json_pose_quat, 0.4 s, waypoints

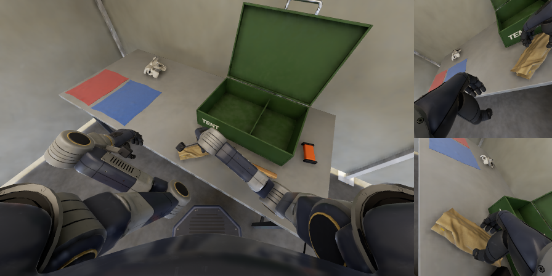R 434 27 77, 1 0 -100, 97 26 1, 53, tips 14 13 124, 21 81 126, 4 81 125, -13 81 121, -27 83 110. L 364 283 159, 0 0 -100, -99 15 0, 43, tips 15 -18 124, 21 -76 125, 4 -76 125, -13 -77 121, -28 -79 110. Base. Head 0 57. Camera 103 0 648, 54 0 -84, 0 -100 0
{"right": {"position": [0.434, 0.027, 0.077], "rotation": [0.005, 0.610, 0.793, 0.005], "gripper": 0.053, "thumb": [0.014, 0.013, 0.124], "index": [0.021, 0.081, 0.126], "middle": [0.004, 0.081, 0.125], "ring": [-0.013, 0.081, 0.121], "little": [-0.027, 0.083, 0.110]}, "left": {"position": [0.364, 0.283, 0.159], "rotation": [0.000, -0.653, 0.758, 0.001], "gripper": 0.043, "thumb": [0.015, -0.018, 0.124], "index": [0.021, -0.076, 0.125], "middle": [0.004, -0.076, 0.125], "ring": [-0.013, -0.077, 0.121], "little": [-0.028, -0.079, 0.110]}, "base": [0.000, 0.000, 0.000], "head": [0.000, 0.996]}

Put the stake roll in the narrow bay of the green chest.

{"right": {"position": [0.434, 0.028, 0.069], "gripper": 0.067, "thumb": [0.015, 0.004, 0.124], "index": [0.021, 0.089, 0.126], "middle": [0.004, 0.089, 0.126], "ring": [-0.013, 0.090, 0.122], "little": [-0.027, 0.091, 0.109]}, "left": {"index": [0.021, -0.075, 0.125], "little": [-0.027, -0.078, 0.110]}, "head": [0.003, 0.994]}
